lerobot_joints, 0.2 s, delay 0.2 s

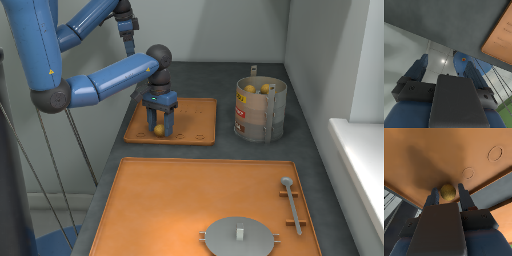R joints -30 -2 104 0 -102 -20, 379 -46 848, 0 0 -100, 76 -65 0, 50. L joints 32 -15 139 0 -113 -32, 303 356 967, 15 9 -99, 1 -100 -9, 94. Torso joints 740. Base. Camera 308 -1314 1494, 12 88 -45, 99 -13 0
{"right_j1.pos": -29.6, "right_j2.pos": -1.7, "right_j3.pos": 103.9, "right_j4.pos": -0.1, "right_j5.pos": -102.3, "right_j6.pos": -20.2, "right_grip.pos": 53, "left_j1.pos": 32.3, "left_j2.pos": -15.5, "left_j3.pos": 138.7, "left_j4.pos": 0.0, "left_j5.pos": -113.3, "left_j6.pos": -32.3, "left_grip.pos": 100, "t1.pos": 739.9, "forward.pos": 0.0, "left.pos": 0.0, "turn_left.pos": 0.0}

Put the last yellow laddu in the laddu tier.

{"right_j1.pos": -29.4, "right_j2.pos": -1.8, "right_j3.pos": 103.9, "right_j4.pos": -0.1, "right_j5.pos": -102.2, "right_j6.pos": -20.3, "right_grip.pos": 36, "left_j1.pos": 32.3, "left_j2.pos": -15.5, "left_j3.pos": 138.7, "left_j4.pos": 0.0, "left_j5.pos": -113.3, "left_j6.pos": -32.3, "left_grip.pos": 100, "t1.pos": 739.9, "forward.pos": -0.1, "left.pos": -0.1, "turn_left.pos": 0.0}
